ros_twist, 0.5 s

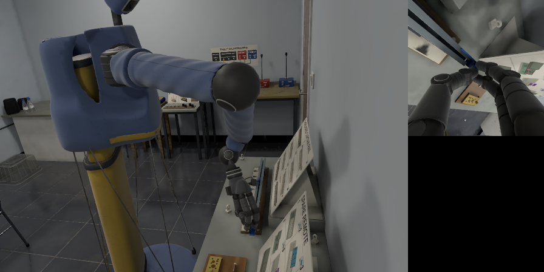R 470 -518 81, 14 -52 -85, 34 -78 53, 0, tips 0 -6 174, 15 8 178, -15 2 175. Base. Camera 289 -1400 798, 5 93 -37, 99 -10 -10

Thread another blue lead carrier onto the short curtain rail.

twist: {linear: {x: 0.000, y: 0.006, z: 0.001}, angular: {x: 0.00, y: 0.00, z: 0.00}}
gripper: {position: 0.000}
thumb: {thumb_x: 0.000, thumb_y: 0.000, thumb_z: 0.000}
index: {index_x: 0.000, index_y: 0.000, index_z: 0.000}
middle: {middle_x: 0.000, middle_y: 0.000, middle_z: 0.000}
cmd_vel: {linear: {x: 0.000, y: 0.000}, angular: {z: 0.002}}
